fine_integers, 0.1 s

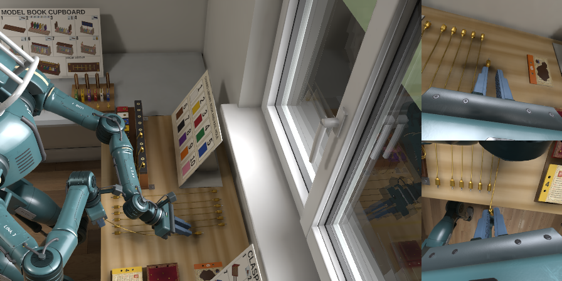R 341 -116 100, 15 9 -98, 49 -87 -1, 10. L 614 -88 41, 78 9 -62, 13 -99 1, 17. Base. Camera 591 -1016 1349, 5 72 -69, 100 1 8
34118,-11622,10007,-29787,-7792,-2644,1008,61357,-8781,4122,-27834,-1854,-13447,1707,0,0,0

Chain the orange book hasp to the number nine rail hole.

34111,-11617,10008,-29787,-7793,-2639,10,61704,-8619,3924,-27818,-1916,-13427,1707,0,0,0
